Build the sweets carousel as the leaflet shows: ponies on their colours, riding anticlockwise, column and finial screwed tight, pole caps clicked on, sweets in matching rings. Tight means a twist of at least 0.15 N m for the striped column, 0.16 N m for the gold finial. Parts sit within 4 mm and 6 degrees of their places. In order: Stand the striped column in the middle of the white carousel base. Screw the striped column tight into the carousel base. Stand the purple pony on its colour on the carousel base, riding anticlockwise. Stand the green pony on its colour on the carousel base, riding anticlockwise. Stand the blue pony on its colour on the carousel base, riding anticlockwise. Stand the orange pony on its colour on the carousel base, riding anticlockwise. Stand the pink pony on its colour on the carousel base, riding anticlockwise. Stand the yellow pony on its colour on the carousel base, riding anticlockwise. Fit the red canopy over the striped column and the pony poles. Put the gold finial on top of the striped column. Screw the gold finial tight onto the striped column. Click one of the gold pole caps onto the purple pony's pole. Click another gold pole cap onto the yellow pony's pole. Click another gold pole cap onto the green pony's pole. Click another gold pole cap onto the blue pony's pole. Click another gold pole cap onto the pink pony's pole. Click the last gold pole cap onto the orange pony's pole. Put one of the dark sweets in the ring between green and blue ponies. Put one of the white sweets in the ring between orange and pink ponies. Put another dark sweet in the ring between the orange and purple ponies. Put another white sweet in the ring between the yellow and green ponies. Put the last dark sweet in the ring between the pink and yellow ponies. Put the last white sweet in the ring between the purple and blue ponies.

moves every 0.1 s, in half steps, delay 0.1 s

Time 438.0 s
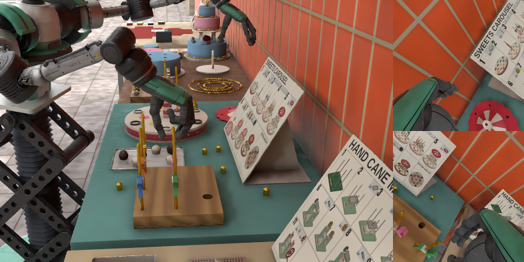C522 R488595483500600500599500515019t514523624i521557626m506556625r490540566l479539559e394571512 L536579673500600500408500539096t515512623i521394624m504394625r487393622l472396602e443556724

R498546526e476520492
R496550512
R492542504
R492524500
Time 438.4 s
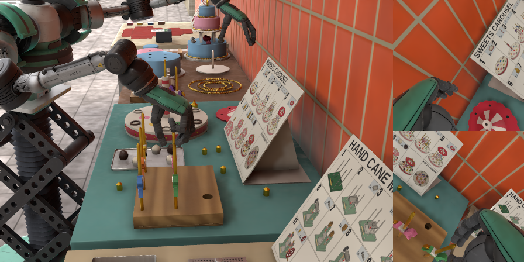C522 R488602489500600499599500515019t514523624i521557626m506556625r490540566l479539559e389575511 L536579673500600500408500539096t515512623i521394624m504394625r487393622l472396602e443556724

R494510498
L498498500
hold
hold
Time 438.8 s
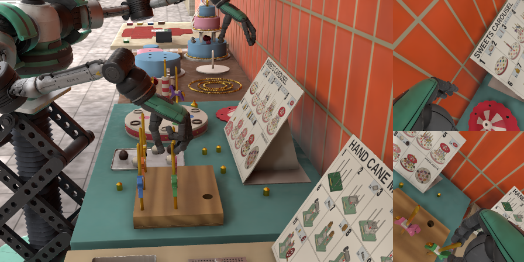C522 R487606489500600500599500515019t514523624i521557626m506556625r490540566l479539559e387576511 L536579673500600500408500539096t515512623i521394624m504394625r487393622l472396602e443556724

Rt500506500
Rt500507500
Rt501510499
Rt501510498
Rt502510498
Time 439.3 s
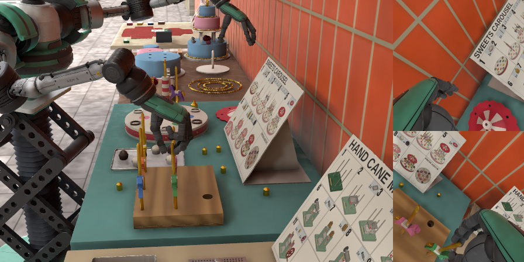C522 R487606489500600500599500515012t514529624i521557626m506556625r490540566l479539559e387576511 L536579673500600500408500539096t515512623i521394624m504394625r487393622l472396602e443556724

Rt501509498
Rt501508498
Rt501508498
Rt501507498i500501500
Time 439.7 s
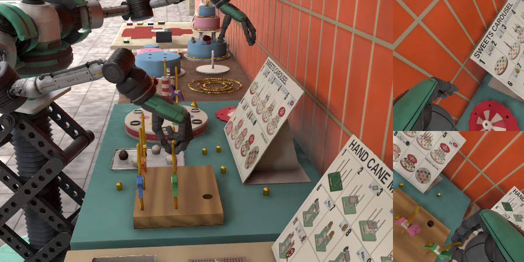C522 R487606489500600500599500515003t515539622i521557626m506557625r490540566l479539559e387576511 L536579673500600500408500539096t515512623i521394624m504394625r487393622l472396602e443556724

Ri500501500
Ri500501500
Rt500504499i500499499m500498499
Rt499503499i500497499
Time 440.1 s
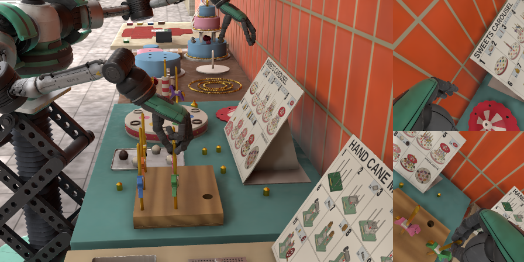C522 R487606489500600500599500515002t516542622i521560626m506558626r490540566l479539559e387576511 L536579673500600500408500539096t515512623i521394624m504394625r487393622l472396602e443556724

R500498500i500494498
R502498500
R502492500
R502482500
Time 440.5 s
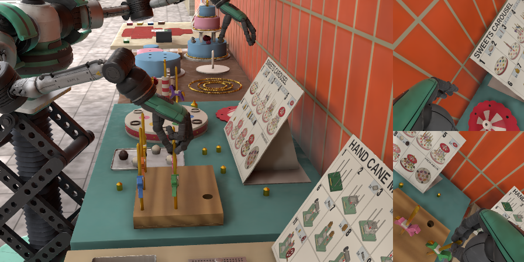C522 R487606489500600500599500515001t516542622i522558625m506557625r490540566l479539559e388576511 L536579673500600500408500539096t515512623i521394624m504394625r487393622l472396602e443556724

R500472500
R500470500
R498476500
R498486500
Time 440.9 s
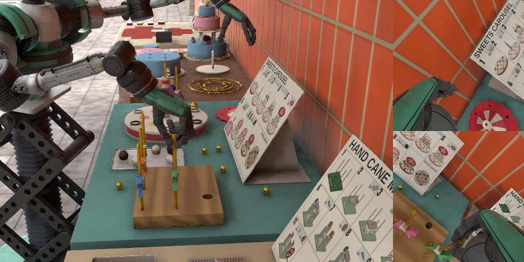C522 R488601489500600500599500515001t515542622i522557625m506557625r490540566l479539559e389575511 L536579673500600500408500539096t515512623i521394624m504394625r487393622l472396602e443556724

hold
hold
R500500500
R500496500
R500480500
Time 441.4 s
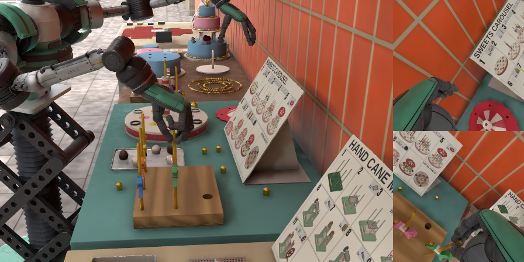C522 R487600489500600500599500515001t515542622i522557625m506557625r490540566l479539559e389574511 L536579673500600500408500539096t515512623i521394624m504394625r487393622l472396602e443556724

R500460500
R500440502500496500500
R502434508500490500500
R510440520500482500500
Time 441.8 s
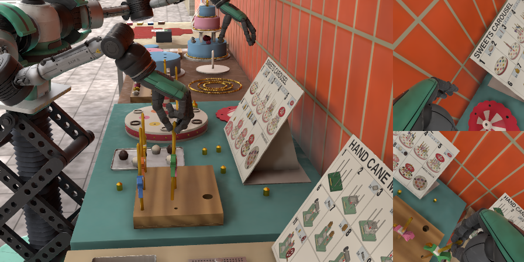C522 R488591489500600500599500517000t515542622i522557625m506557625r490540566l479539559e391572511 L536579673500600500408500539096t515512623i521394624m504394625r487393622l472396602e443556724

R518454534500478500500
R530474554500472500500
R538488574500466500500
R542496590500462502500
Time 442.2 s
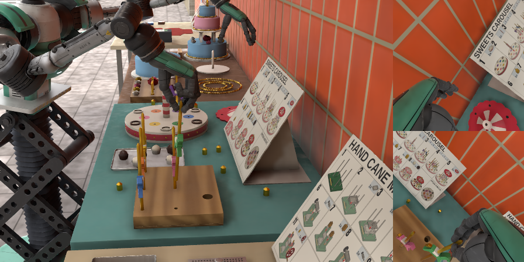C522 R492584497500600500594500533000t515542622i522557625m506557625r490540566l479539559e398567514 L536579673500600500408500539096t515512623i521394624m504394625r487393622l472396602e443556724

R538498598500460500500
R530498600500458500500
R522500602500458500500
R514498604500460500500e528500524
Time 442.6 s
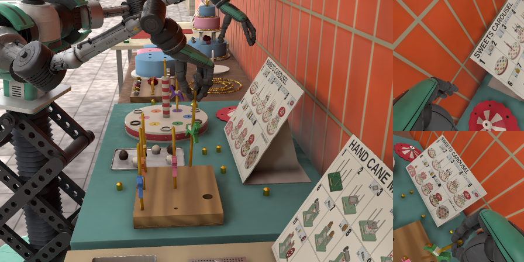C522 R499583516500600500581500558000t515542622i522557625m506557625r490540566l479539559e407566521 L536579673500600500408500539096t515512623i521394624m504394625r487393622l472396602e443556724

R506500606500460500500
R496498606500458500500
R488500606502458500500 L500498500
R484498604502460500500
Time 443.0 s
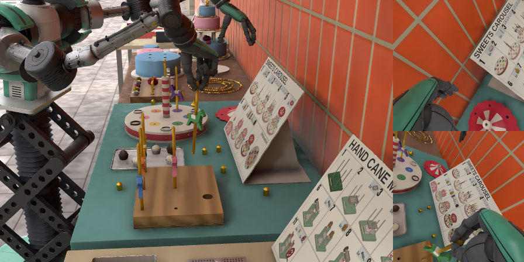C522 R500583537500600499561501579000t515542622i522557625m506557625r490540566l479539559e412567526 L536579673500600500408500539096t515512623i521394624m504394625r487393622l472396602e444556724

R480500604500460500500
R480500604500458500500
R478500604500458502500
R480500604502460502500
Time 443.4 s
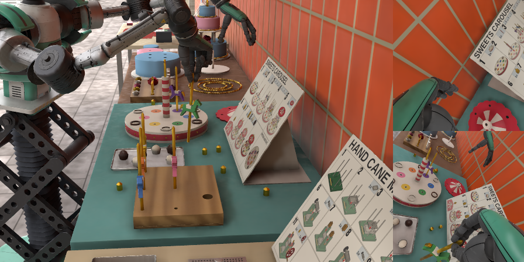C522 R496583558500600499536500593000t515542622i522557625m506557625r490540566l479539559e416571531 L536579673500600500408500539096t515512623i521394624m504394625r487393622l472396602e444556724

R480500606502460500500e524500534
R480500604500458500500e526498540
R480498604500458500500e528496548
R480500604500460502500e530498554
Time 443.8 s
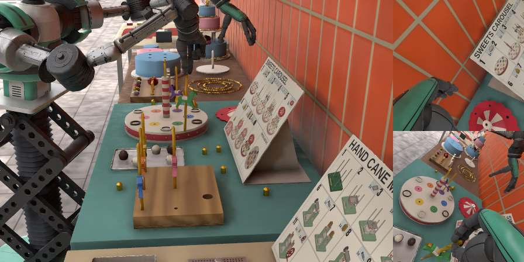C522 R493583579500600499508501600000t515542622i522557625m506557625r490540566l479539559e421571538 L536579673500600500408500539096t515512623i521394624m504394625r487393622l472396602e444556724

R480498606502460500500
R478500604500458500500
R480500604500458500500e526476556
R480498604500460502500e522458552
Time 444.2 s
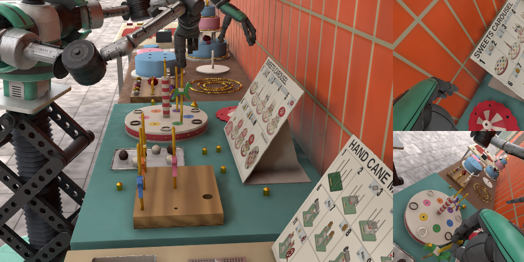C522 R489584600500600499480501598000t515542622i522557625m506557625r490540566l479539559e427571549 L536579673500600500408500539096t515512623i521394624m504394625r487393622l472396602e444556724

R480498602502460500500e520450552
R480500598502462500500e518452558
R482506590500464500500e514464566
R486520568500470500500
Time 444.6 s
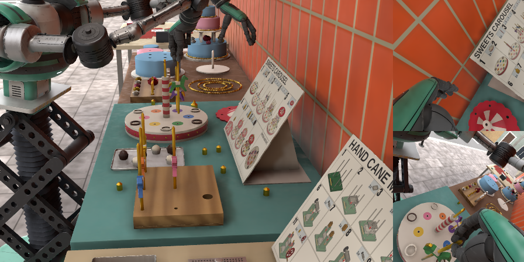C522 R485584621500600500454500589000t515542622i522557625m506557625r490540566l479539559e431562560 L536579673500600500408500539096t515512623i521394624m504394625r487393622l472396602e443555724

R492534546502476500500
R496544522502482500500
R498540508500488500500
R498530502
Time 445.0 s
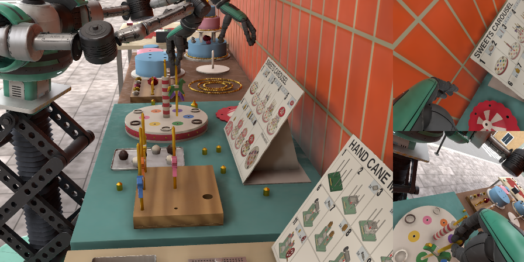C522 R483590629500600500441500581000t515542622i522557625m506557625r490540566l479539559e433561570 L536579673500600500408500539096t515512623i521394624m504394625r487393622l472396602e444556724

R500518500500498500500
R500508500
hold
hold
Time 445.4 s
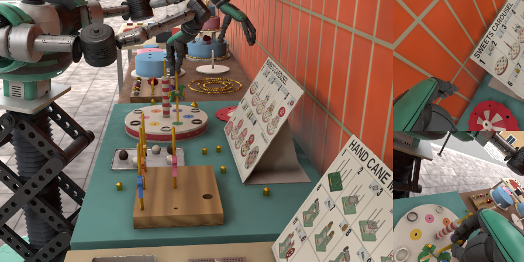C522 R483594629500600500439500579000t515542622i522557625m506557625r490540566l479539559e433563571 L536579673500600500408500539096t515512623i521394624m504394625r487393622l472396602e444556724

hold
hold
hold
hold
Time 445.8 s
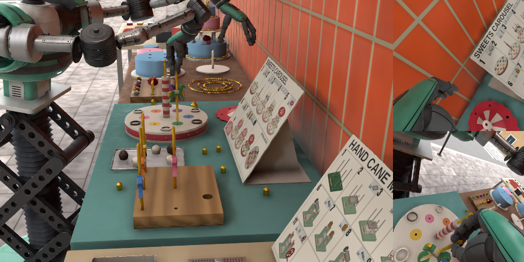C522 R483594629500600500439500579000t515542622i522557625m506557625r490540566l479539559e433563571 L536579673500600500408500539096t515512623i521394624m504394625r487393622l472396602e443556724

R500500502
R500502504
R500504506
R500506508e498494500
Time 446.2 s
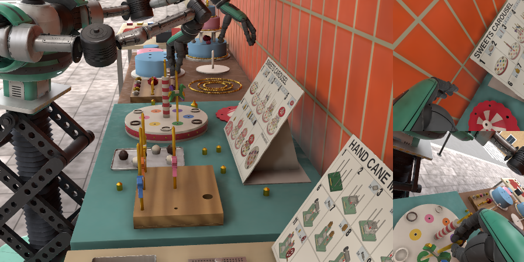C522 R483594630500600500439500579000t515542622i522557625m506557625r490540566l479539559e433563571 L536579673500600500408500539096t515512623i521394624m504394625r487393622l472396602e444556724

R500508508e500490500
R500506508e500490500
R500506506e500494500
R500504506e500494502
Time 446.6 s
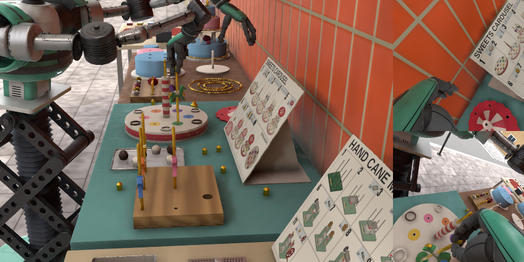C522 R483596631499600500439500579000t515542622i522557625m506557625r490540566l479539559e433562572 L536579673500600500408500539096t515512623i521394624m504394625r487393622l472396602e444556724

hold
hold
hold
hold
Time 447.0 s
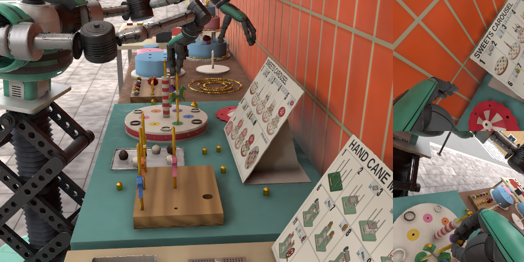C522 R483597632500600500439500579000t515542622i522557625m506557625r490540566l479539559e433561572 L536579673500600500408500539096t515512623i521394624m504394625r487393622l472396602e443556724

hold
hold
R498500500
Re500492496
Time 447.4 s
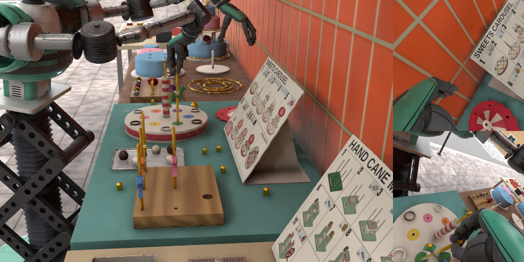C522 R483597632500600500439500579000t515542622i522557625m506557625r490540566l479539559e433561572 L536579673500600500408500539096t515512623i521394624m504394625r487393622l472396602e443556724

R496500500
hold
hold
hold
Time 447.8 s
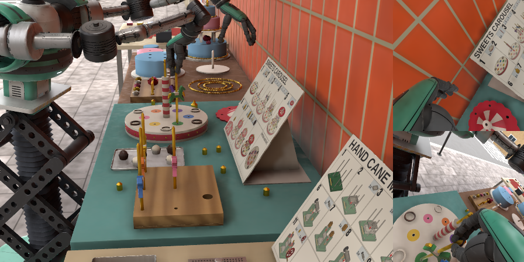C522 R483597632500600500439500579000t515542622i522557625m506557625r490540566l479539559e433560571 L536579673500600500408500539096t515512623i521394624m504394625r487393622l472396602e443556724

hold
hold
hold
hold
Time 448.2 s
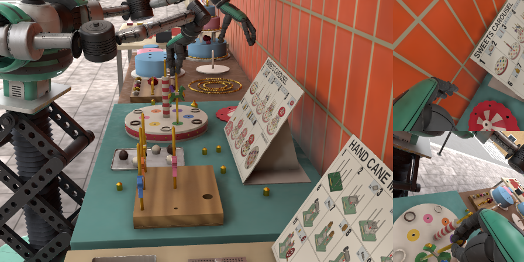C522 R483597632500600500439500579000t515542622i522557625m506557625r490540566l479539559e433560571 L536579673500600500408500539096t515512623i521394624m504394625r487393622l472396602e443556724

R500500502
hold
R500502502
R500504500
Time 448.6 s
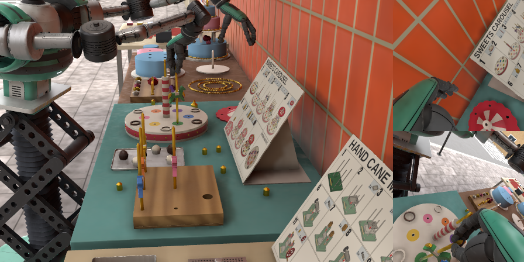C522 R483597632500600500439500579000t515542622i522557625m506557625r490540566l479539559e433560571 L536579673500600500408500539096t515512623i521394624m504394625r487393622l472396602e443556724

R500506500
R500506500
hold
hold
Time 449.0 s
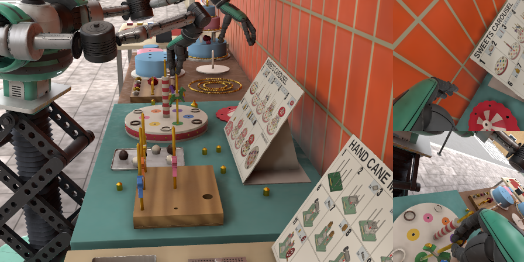C522 R483598632500600500439500579000t515542622i522557625m506557625r490540566l479539559e433561571 L536579673500600500408500539096t515512623i521394624m504394625r487393622l472396602e443556724

R498500500
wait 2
R500506490500498500500
R502514482
R502522480500496500500
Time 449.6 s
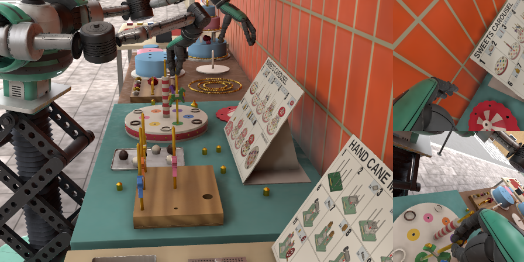C522 R483599632500600500438500579000t515542622i522557625m506557625r490540566l479539559e433561571 L536579673500600500408500539096t515512623i521394624m504394625r487393622l472396602e443556724

R502524486
R500522492500496500500
R500520498
hold
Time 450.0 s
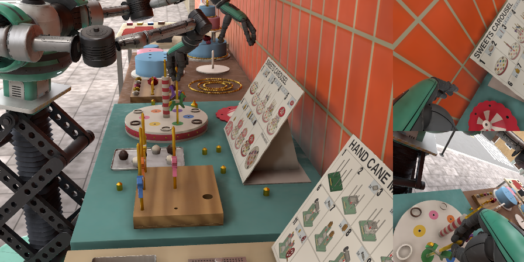C522 R483603629500600500437500577001t515542622i522557625m506557625r490540566l479539559e433564569 L536579673500600500408500539096t515512623i521394624m504394625r487393622l472396602e443556724

R500504500
hold
hold
Rt500494500i499499500m500499500
Ri499498500m500499500
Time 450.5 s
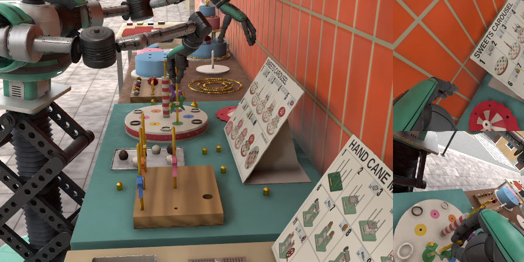C522 R483605629500600500436500577001t515542622i522557625m506557625r490540566l479539559e433564570 L536579673500600500408500539096t515512623i521394624m504394625r487393622l472396602e443556724

Rt501494501m500501500
Rt500492501m500501500
Rt499491501i500501500
Rt498490501
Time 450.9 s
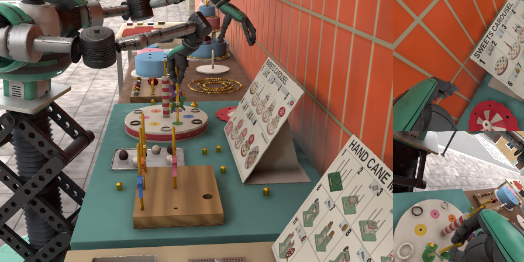C522 R483605629500600500436500577007t516534623i521555625m506557625r490540566l479539559e433564569 L536579673500600500408500539096t515512623i521394624m504394625r487393622l472396602e443556724

Rt498490501
hold
Rt499495500
Rt499497500
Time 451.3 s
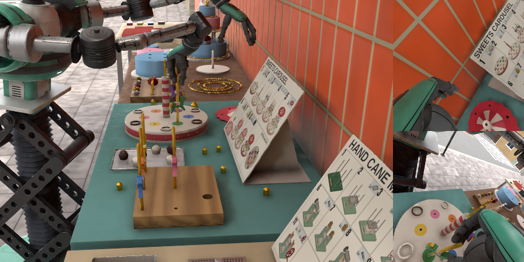C522 R483605629500600500436500577019t513523624i521556625m506557625r490540566l479539559e433564569 L536579673500600500408500539096t515512623i521394624m504394625r487393622l472396602e443556724

hold
hold
R496498504t502506500i503500500m500499500e500492496
R494494506t502508500
R494478504
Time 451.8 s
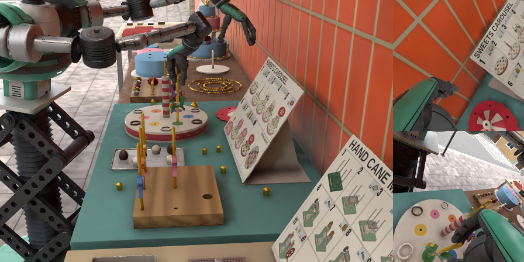C522 R483605629500600500436500577021t513521624i521556625m506557625r490540566l479539559e433564569 L536579673500600500408500539096t515512623i521394624m504394625r487393622l472396602e443556724

R498462502t501506500
R498446498500508500500t501505500
R498442494500518500500t501505500
R496448482500528500500t500505500
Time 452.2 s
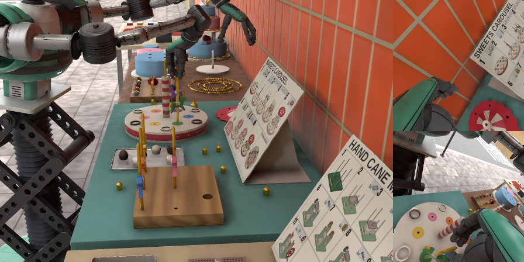C522 R483598629500600500437500578012t515530624i524556625m506557625r490540566l479539559e433561569 L536579673500600500408500539096t515512623i521394624m504394625r487393622l472396602e444556724

R494458468500536500500t500504500
R492474454500540500500t500504500
R492488448500540500500t500501500i500499500m500499500e474502414
R492498444500540500500t500505499i499497499m500497499r500500499l500500499
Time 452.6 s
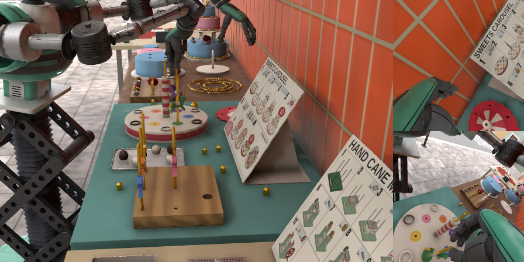C522 R482590624500600500457500590007t515535624i524556625m506557625r490540566l479539559e430559557 L536579673500600500408500539096t515512623i521394624m504394625r487393622l472396602e444556724

R492500444500540500500t500499500i500501500m501500500r500500501l501500500
R490502444502540500500t500504499i500499499m500498499r500500499l500500499
R490502444502540500500t500500501i501502501m500502501r500500501l500500501
R490502444500540500500t500502500i500499500m500499500
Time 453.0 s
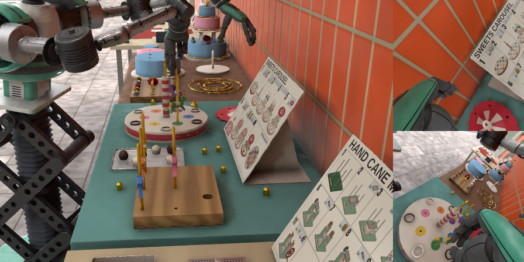C522 R480590614500600499480501598004t515537624i523555625m507555625r490540566l479539559e424561541 L536579673500600500408500539096t515512623i521394624m504394625r487393622l472396602e444556724

R490502444500540502500t500505498i499498499m500498499r500500498l500500499
R492502444500540500500t500499500i500501500m500501500r499500500l501500500e456496444
R492502444500540500500t500498501i500501501r500500501e452494446
R490500444500540500500r500500501l500500501
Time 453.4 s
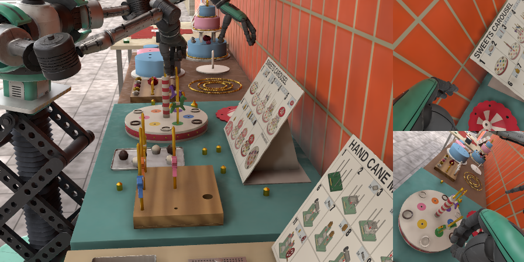C522 R478590603500600500508500600000t515540623i523554624m506554624r490540565l479539559e415562528 L536579673500600500408500539096t515512623i521394624m504394625r487393622l472396602e444556724

R490500444500540500500
R490502444500540500500
R492502444500540500500
R492502444500540500500
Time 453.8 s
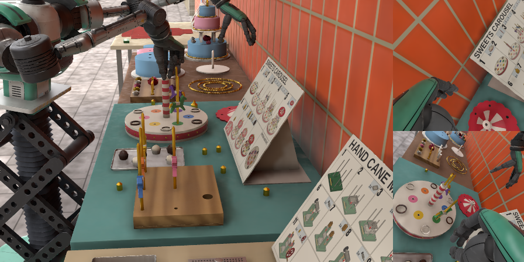C522 R477591590500600500539500592004t515537625i523556626m506556625r490540566l478539560e405561518 L536579673500600500408500539096t515512623i521394624m504394625r487393622l472396602e443556724

R492502444500540500500
R490502444500540500500
R490502444500540500500
R490500444500540500500
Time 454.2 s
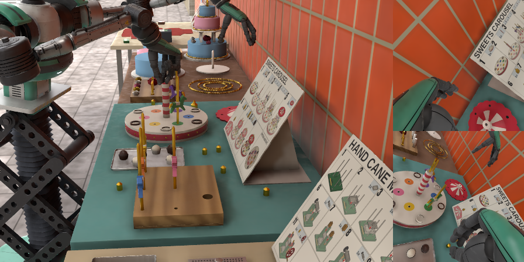C522 R475591579500600500563500578004t515537625i523556626m506556625r490540566l478539560e394561512 L536579673500600500408500539096t515512623i521394624m504394625r487393622l472396602e443556724

R490502444500540500500e454488480
R492502444500540500500
R492500446500540500500
R490500446500540502500
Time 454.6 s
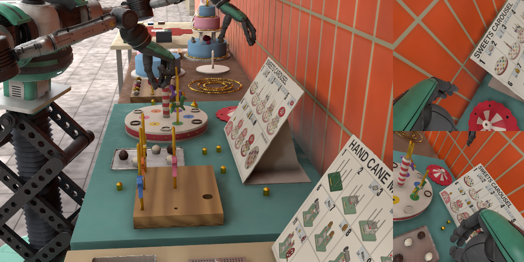C522 R473591568500600500582500557004t515537625i523556626m506556625r490540566l478539560e385559507 L536579673500600500408500539096t515512623i521394624m504394625r487393622l472396602e444556724

R490502444500540502500
R490502444498540500500
R492502444498540500500
R492502444500540500500
